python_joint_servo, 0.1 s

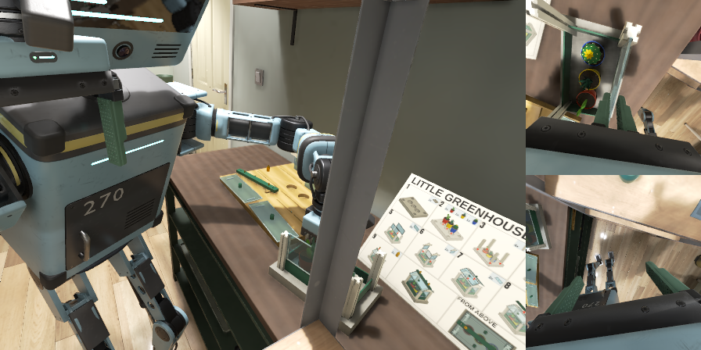R joints 153 46 -84 103 -51 115 -112, 367 -228 466, 0 0 -100, 0 -100 0, 110. L joints 107 35 -83 92 -95 93 42, 536 181 144, 1 0 -100, -25 -97 0, 13. Torso joints 444. Base. Camera 657 -350 600, -43 79 -44, 86 50 7
right.servo_j([2.668, 0.798, -1.472, 1.798, -0.898, 2.007, -1.960])
right.gripper.move(0.110)
left.servo_j([1.860, 0.616, -1.452, 1.608, -1.654, 1.630, 0.734])
left.gripper.move(0.013)
torso.move(0.444)
base.move(0.000, 0.000, 0.000)

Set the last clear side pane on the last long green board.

right.servo_j([2.672, 0.797, -1.470, 1.796, -0.897, 2.010, -1.960])
left.servo_j([1.900, 0.618, -1.464, 1.610, -1.624, 1.638, 0.738])
torso.move(0.443)
